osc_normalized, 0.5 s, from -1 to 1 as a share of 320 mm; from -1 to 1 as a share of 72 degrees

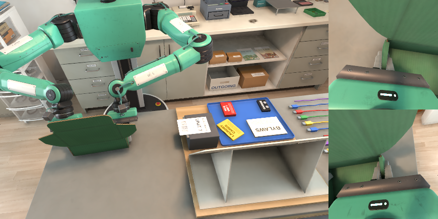R 669 -212 42, 56 -1 -83, -2 -100 0, 9. L 665 -3 22, 54 -1 -84, -4 -100 -1, 9. Base. Camera 1164 92 659, -70 9 -71, 18 98 -5

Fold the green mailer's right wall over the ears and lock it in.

[-0.002, 0.000, -0.010, 0.000, 0.000, 0.000, 0.91, -0.001, 0.000, -0.001, 0.000, 0.000, 0.000, 1.00, 0.000, 0.000, 0.000]
